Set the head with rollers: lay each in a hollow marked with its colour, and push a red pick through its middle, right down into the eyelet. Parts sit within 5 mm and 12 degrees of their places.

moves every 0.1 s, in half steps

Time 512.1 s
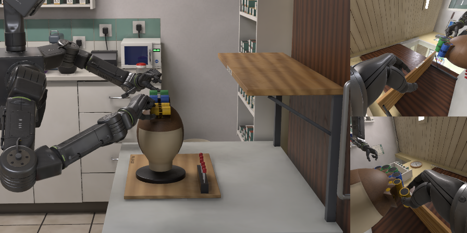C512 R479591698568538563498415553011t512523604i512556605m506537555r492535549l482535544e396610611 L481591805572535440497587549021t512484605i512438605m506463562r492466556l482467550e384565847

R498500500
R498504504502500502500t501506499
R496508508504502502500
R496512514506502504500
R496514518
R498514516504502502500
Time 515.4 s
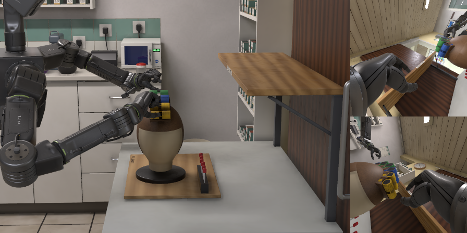C512 R484589689566543562492422563012t513522605i513556605m505536562r492534555l482533550e398606608 L481591805572535440497587548021t512484605i512438605m506463562r492466556l482467550e384565847

R602524448440472474500e606430488
R616552466434470472500e622434506
R616578484432472470500
R610600496430472470500
R596616506430472472500
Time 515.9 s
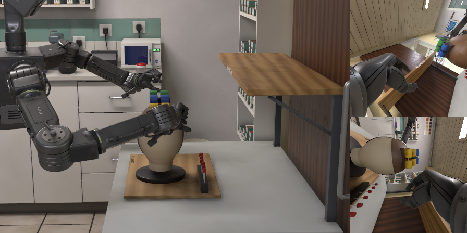C512 R507602683564556553464460585012t513522605i513557605m505536562r492534555l482533550e420596611 L481591805572535440497587549021t512484605i512438605m506463562r492466556l482467550e384564847

R580626512432472474500
R560622514440474476500
R540610512452480480500
R522584508466486486500
R508558504480492492500
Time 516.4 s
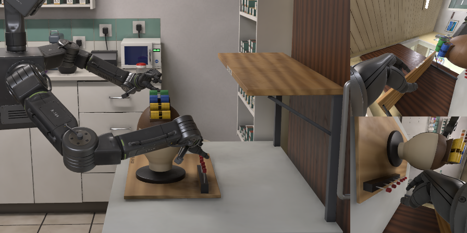C512 R518625685565564542448497585012t513522605i513557605m505536562r492534555l482533550e434601622 L481591805572535440497587549021t512484605i512438605m506463562r492466556l482467550e384564847

R502532502
hold
R498506502498500500500
hold
hold
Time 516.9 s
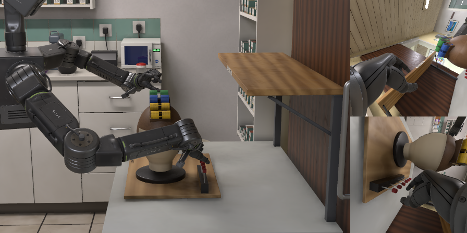C512 R518628685565564541447500585012t513522605i513557605m505536562r492534555l482533550e435602624 L481591805572535440497587549021t512484605i512438605m506463562r492466556l482467550e384564847

hold
R498506500
R498516498
R498528498
R498536498
R498534500
